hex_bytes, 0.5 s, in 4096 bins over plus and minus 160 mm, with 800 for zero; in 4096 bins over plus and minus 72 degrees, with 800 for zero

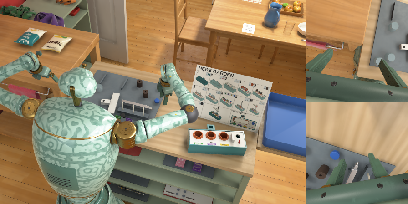R 82 1284 1277, -8 100 -4, 28 -1 -96, 54. L -567 1164 1315, 14 90 42, 95 0 -31, 110. Base. Camera 1391, 1 72 70, 100 -2 0

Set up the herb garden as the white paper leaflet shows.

6052DB8BC7F285A735831800800800800800800000800800800
